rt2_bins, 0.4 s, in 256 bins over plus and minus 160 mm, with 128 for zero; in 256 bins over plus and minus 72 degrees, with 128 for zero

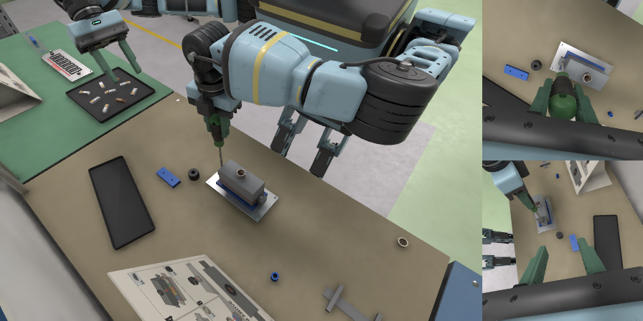R 503 -261 1166, 6 66 -75, 100 -9 1, 49. L 425 -51 1059, -1 0 -100, -19 98 0, 33. Base. Camera 731 288 1504, -47 -41 -78, -65 76 -1

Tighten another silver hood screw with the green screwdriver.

0 128 128 128 128 128 128 142 129 127 128 128 127 216 254 128 128 128
